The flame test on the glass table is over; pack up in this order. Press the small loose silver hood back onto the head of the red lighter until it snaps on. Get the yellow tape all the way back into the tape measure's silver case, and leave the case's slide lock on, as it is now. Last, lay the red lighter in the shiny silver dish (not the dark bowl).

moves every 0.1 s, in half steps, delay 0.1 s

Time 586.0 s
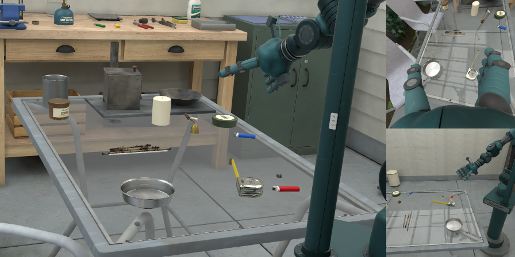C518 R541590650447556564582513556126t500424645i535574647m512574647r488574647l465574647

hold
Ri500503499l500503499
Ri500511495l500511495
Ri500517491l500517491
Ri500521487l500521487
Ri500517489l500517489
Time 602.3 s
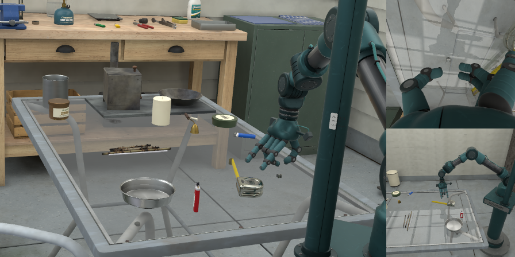C518 R579671713496600497418494443031t500475628i535602629m512523631r488523631l465603629

hold
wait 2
R497520500
R497538500
R497546500
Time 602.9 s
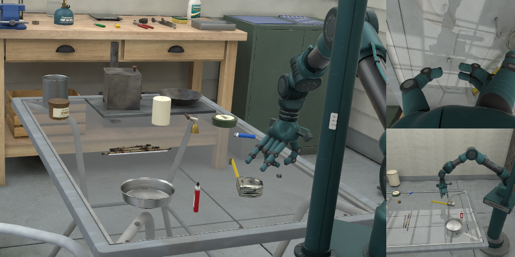C518 R579672713496600497418495443031t500475628i535602629m512523631r488523631l465603629

R500536500
R500528500
R500522500
R500512500
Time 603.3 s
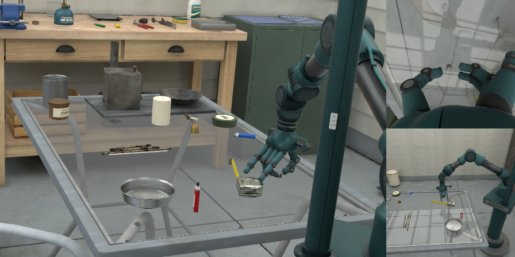C518 R578680713496600497418495443031t500475628i535602629m512523631r488523631l465603629

R500506500
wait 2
Rt500503500m500496500r500497500
Rt500505500m500495500r500495500
Rm500495500r500495500
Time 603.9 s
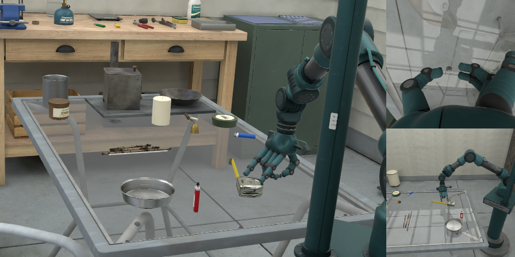C518 R578681713496600497418495443028t500475628i535602629m512522631r488522631l465603629

Rm500495500r500495500
Rt500503500m500495500r500495500
Rt500503500m500495500r500495500
Rt500503500m500495500r500495500
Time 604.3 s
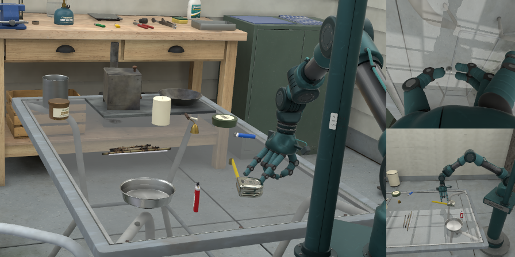C518 R578681713496600497418495443019t500479628i535602629m512516631r488516631l465603629

Rt500504500m500495500r500495500
Rt500504500m500495500r500495500
Rt500504500m500495500r500495500
Rt500505500m500495500r500495500
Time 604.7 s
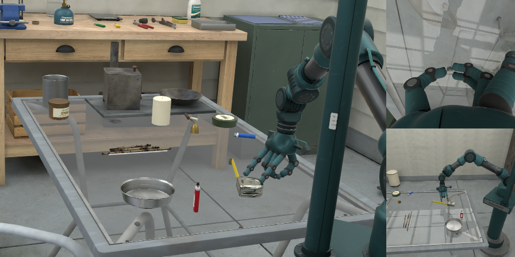C518 R578681713496600497418495443010t500483629i535602629m512510631r488510631l465603629

Rt500500499m500495500r500498500
Rt500502499m500499499r500499499l500499501
Rt500504497i500495504m500497497r500496497l500495504
Rt500507496i500494505m500496496r500495496l500494505
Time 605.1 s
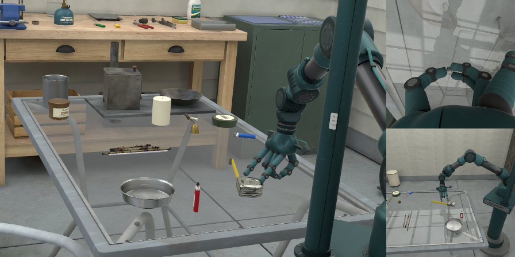C518 R578681713496600497418495443007t500483629i535602629m512508631r488509631l465602629

R500500500t500505497i500494505m500497498r500496498l500494505
R500486500t500506498i500494505m500497499r500495498l500494505
R500464500i500494505l500494505
R493436492500502503500i500493505l500493505
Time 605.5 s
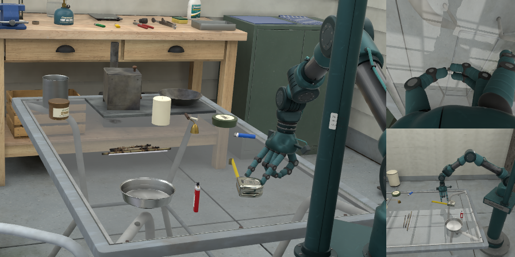C518 R578680713496600497418495443005t500484628i535595635m512507630r488509631l465595635

R483412480498506506500t500506497i500493504m500497499r500494497l500493504
R470400463497510510500i500495503l500493504
R459400451496512512500i500494503r500493497l500493504
R447416437495512514500t500507496i500493504m500496498r500493496l500493504
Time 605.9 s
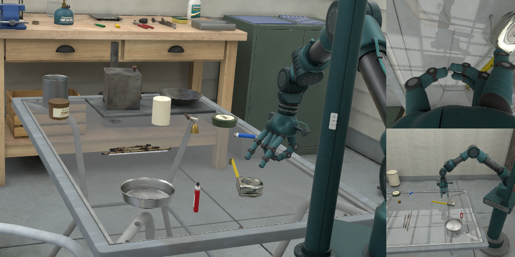C518 R574663708491600497416491447005t500485629i535588640m512506630r488509631l465587641

R435444423496510512500r500492496l500493503
R426472411496508509500t500508495i500495503
R421488405496508509500t500507496m500497499l500496502
R419496407496508509500t500506497m500498500r500493497
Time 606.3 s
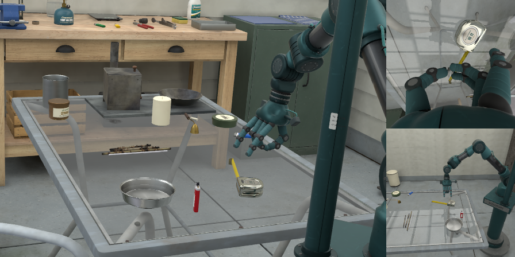C518 R561653693484599496413484453005t500485629i535581644m512506630r488509631l465579644

R418500406497508510500i500499500
R421502405497508508500m500498499r500493496
R419500404497508508500
R421500405496508509500i500499500m500497498
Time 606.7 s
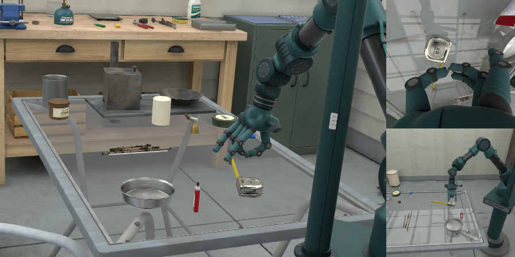C518 R546653674478597495412478458005t500485629i535579645m512506631r488509631l465578645

R419500404497508510500
R421500405497506510500t500507496
R421498405499506509500t500508495m500497498r500492495
R426502411497506508500
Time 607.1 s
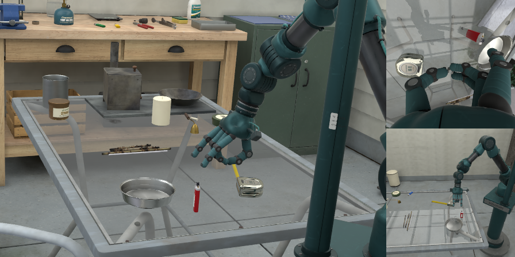C518 R530653656472596495411472463005t500485629i535578645m512506630r488509631l465578645

R435508423497506508500
R449516441498506506500m500497499
R465524457498506506500
R477528471
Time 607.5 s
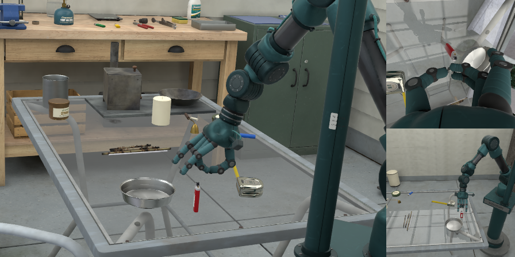C518 R518655642468595495411468467005t500485629i535578645m512506630r488509631l465578645

R484526481498502503500
R489518487
hold
hold
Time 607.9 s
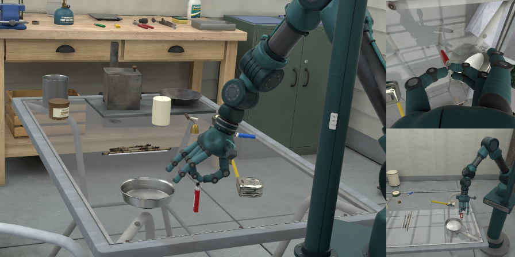C518 R515660638466594494411466469005t500485629i535578645m512506630r488509631l465578645

hold
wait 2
R499502502503494500500
R496506502508482499500
R496510502510478497500
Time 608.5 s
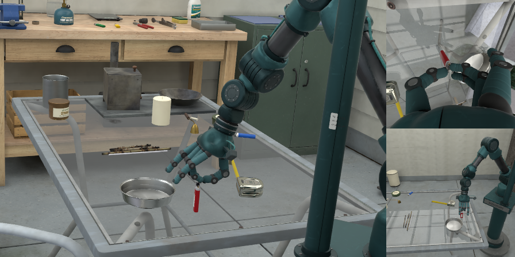C518 R515660638466594495412467466005t500485629i535578645m512506630r488509631l465578645

R497510500
R500508500
hold
R500502500
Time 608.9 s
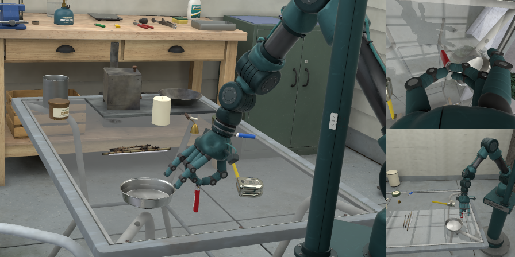C518 R515662638468595495415469458005t500485629i535578645m512506630r488509631l465578645

R497500500
hold
R496500499
R496500499501500496500
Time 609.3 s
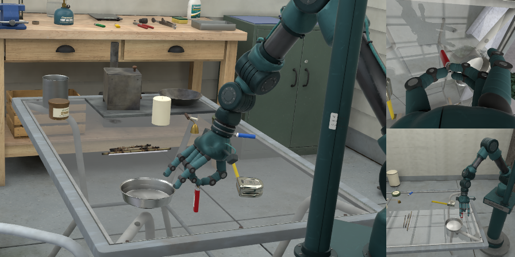C518 R515662638468595495415469458005t500485629i535578645m512506630r488509631l465578645

R494500498503498485500
R496500499504498478500
R496502499504500474500
R497502500506502472500m500498499r500491494
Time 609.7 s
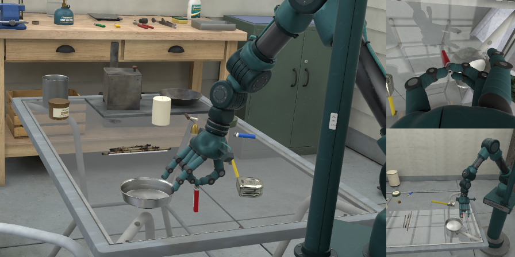C518 R514662638477597497412478457004t500485629i535578645m512506630r488509631l465578645

R496502499506500472500
R496502499505500476500
R500504500
R503504500
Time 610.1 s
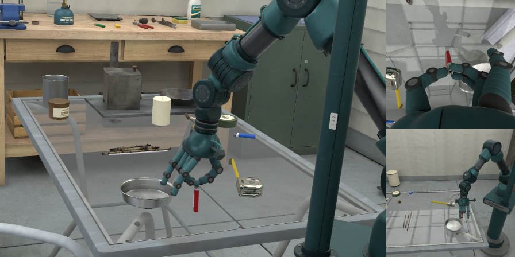C518 R514662638494600500410495457005t500485629i535578645m512506630r488509631l465578645

R503504500
R502504501
R502506501
R502506501499500502500
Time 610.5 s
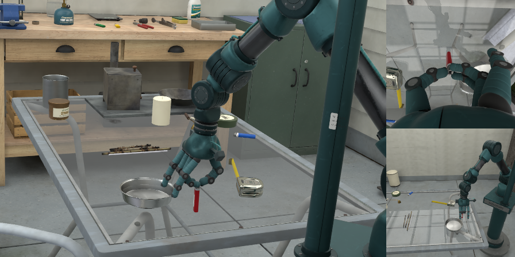C518 R514663638495600500410495457005t500485629i535578645m512506630r488509631l465578645

hold
R500504500
R500504500
R500506500
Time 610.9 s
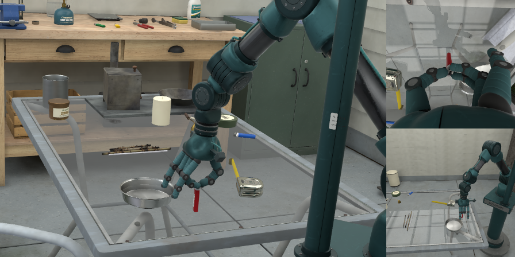C518 R514664638494600500410494457004t500485629i535578645m512506630r488509631l465578645

R500506500
R500506500
hold
hold
R500500500
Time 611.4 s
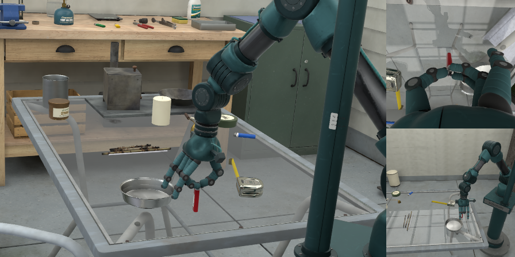C518 R514664639494600500410494457004t500485628i535578645m512506630r488509631l465578645

hold
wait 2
Rt500505497m500499500r500494496
Rt500501500r500499500
Rt500499500m500501500r500501500
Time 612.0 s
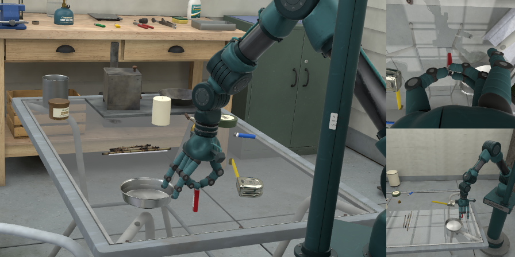C518 R514664639494600500410494457005t500485628i535578645m512506630r488509631l465578645

hold
Rt500498500m500502500r500501500
Rr500501500
Rt500495500m500505500r500505500
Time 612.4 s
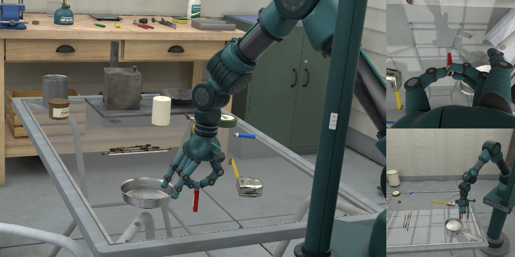C518 R514664639494600500410494457007t500484628i535578645m512507630r488510631l465578645

Rt500493500i500511494m500513500r500509500l500511494
Rt500492501i500514492m500517500r500510500l500518490
Rt500495500i500514492m500511501l500519488
Rt500498500i500512492m500504501
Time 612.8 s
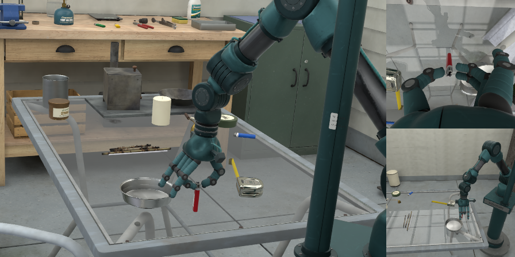C518 R514664639494600500410494457024t500478629i535588640m512520630r488519631l465590639

Ri500510493m500499500l500505496
Ri500508494
Ri500506495
R500492500502498501500t500498500i500504497m500502500r500502499l500504497
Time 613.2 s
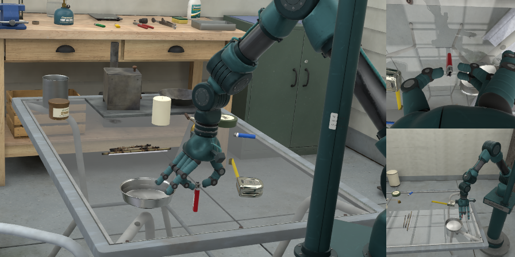C518 R514664639494600500410494457026t500477628i535599632m512521631r488521631l465597634

R501472498502494504500t500495500m500505500r500505499l500504497
R503450500502488507500t500491500m500509500r500508500l500504496
R510434507503482510500r500507500l500503497
R515436513505476511500t500499500m500501500r500500501l500504497
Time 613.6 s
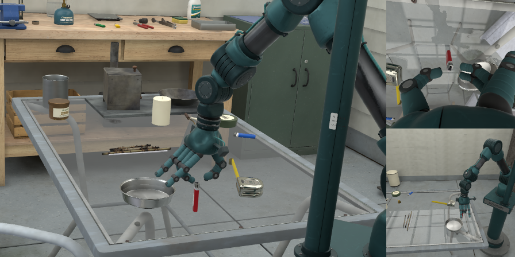C518 R514658638491600501413492452036t500472628i535603629m512527631r488527631l465599632

R521452518504470515500t500498500m500501500r500501500l500503498
R523476519504466518500t500495501m500504501r500504501l500504497
R528492526506464519500t500491506m500508505r500509505
R532496528507462520500t500488511m500507508r500511510
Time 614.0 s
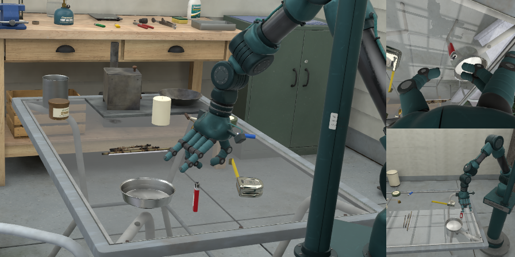C518 R518650642480598501425486435043t500469628i535603629m512530631r488530631l465602630

R533500529507462520500t500488513m500510512r500508511
R534500532507462520500t500488512m500511512r500507510
R534502532506462519500t500489508m500509507r500509506
R534500532506464519500t500489504m500512503r500513504
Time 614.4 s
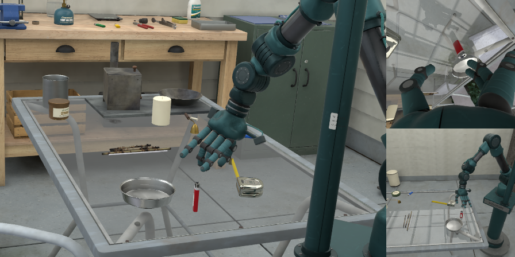C518 R524650648468595499447481418070t500455642i535603629m512544645r488542644l465603629

R533502529506464519500t500489501m500512501r500514502
R533502529507462520500t500489500m500511501r500511501
R534502532507462520500
R534500532506462522500m500503500
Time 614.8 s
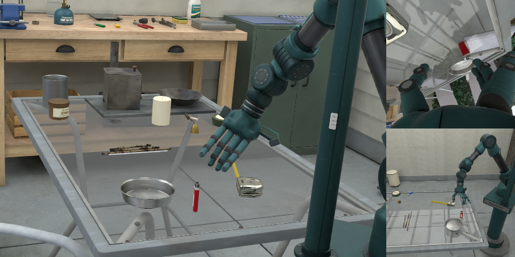C518 R530650654457590493472479406097t500442645i535603629m512557647r488557647l465603629

R534502532505462521500
R532500531506462519500
R534502532506464519500
R534500532507464520500
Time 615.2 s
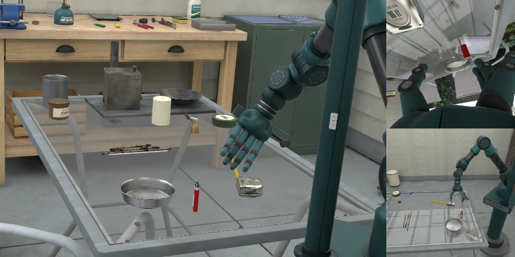C518 R537650659448584485499481402100t500440645i535603629m512558647r488558647l465603629

R537502534506464519500
R541502539506468512500
R550504551508476499500
R558508557511484488500
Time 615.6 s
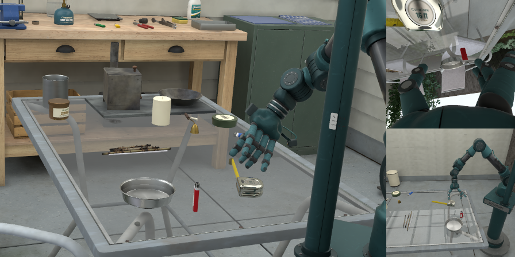C518 R544650666444579476523487404101t500439645i535603629m512558647r488558647l465603629

R561510559515486479500
R556514556516484475500
R547514547515486476500
R536512536511490481500
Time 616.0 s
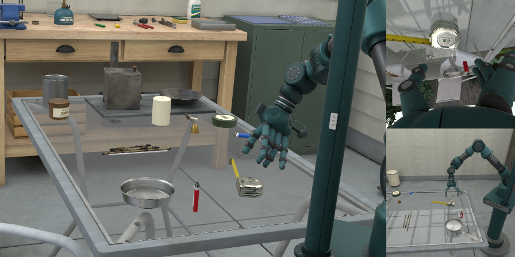C518 R555652678458588478532492406101t500439645i535603629m512558647r488558647l465603629

R519506519
hold
R500500500501500498500
hold
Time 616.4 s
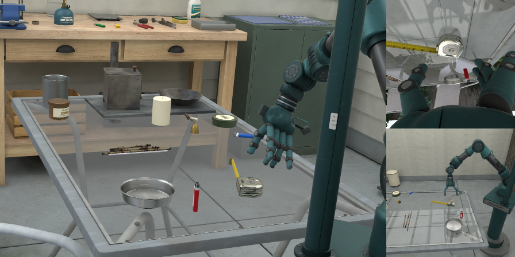C518 R559653681464591481535494406101t500439645i535603629m512558647r488558647l465603629

hold
R498528499493500512500
R496556499488500523500
R497576500484500533500
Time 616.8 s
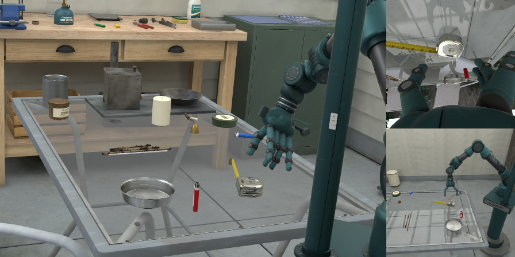C518 R559656681460589479535493407101t500439645i535603629m512558647r488558647l465603629

R494572498485500534500
R495566496486500529500
R489556495490500520500
R488544493495500511500
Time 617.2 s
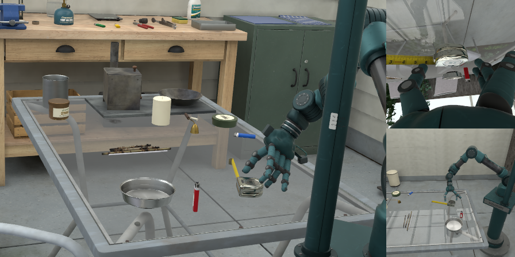C518 R557669680444577470537491407101t500439645i535603629m512558647r488558647l465603629

R489532495498500506500
R492518497
hold
hold
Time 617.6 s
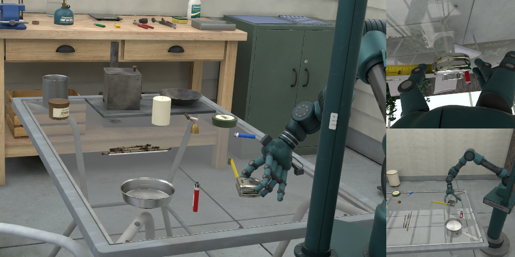C518 R555675680441575469537491408101t500439645i535603629m512558647r488558647l465603629

hold
Rt500502500m500499500
Rt500506500m500496500r500496500
hold
Rt500504500m500496500
Rm500496500r500496500
Rm500496500r500496500
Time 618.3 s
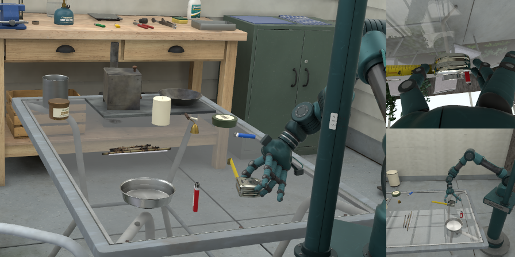C518 R555675680441575469537491408092t500444645i535603629m512554647r488554647l465603629

Rt500502500m500496500
Rt500503500m500496500r500496500
Rt500504500m500496500r500501500
Rt500504500m500496500
Rt500504500m500495500
hold
Rt500504500m500501500
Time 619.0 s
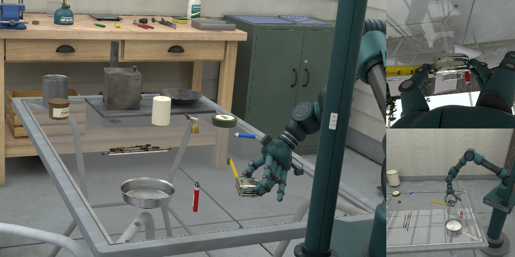C518 R555675680441575469537491408084t500448645i535603629m512547647r488553647l465603629

Rm500496500r500497500l500499501
Rt500515500i500497502m500488499r500488500l500495504
Rt500525498i500494505m500478498r500480499l500494505
Rt500528497i500494505m500477498r500479499l500494505
Rt500529496i500494505m500475497r500478498l500494505
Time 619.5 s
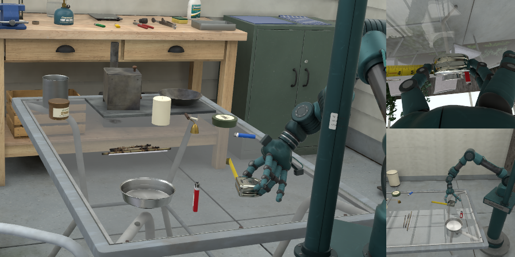C518 R555675680441575469537491408078t500451645i535599632m512545647r488549647l465598632

Rt500529496i500494505r500478498l500494505
Ri500493505l500493505
Ri500493505r500478498l500493504
Rl500494504
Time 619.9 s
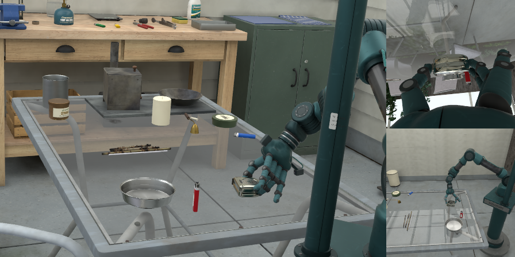C518 R555675680441575469537492408077t500451645i535592638m512544647r488548647l465591638

Ri500496503l500493504
Ri500498501l500493504
Ri500499500l500495503
Ri500501499l500496502
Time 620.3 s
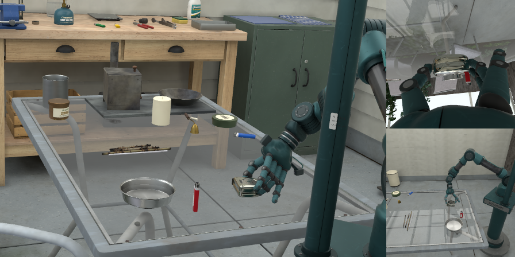C518 R555675680441575469537492408077t500451645i535587642m512544647r488548647l465583643

Rt500515499i500503498m500488499r500489500l500499500
Rt500501500m500500501r500500501l500502499
Rt500499500m500501500r500501500
hold
Rt500499500i500503498m500500499r500500499
Rt500499500m500501500r500501500
Rt500495500i500504497m500505500r500505500l500501499
Rt500490500i500506496m500512500r500509500l500509494
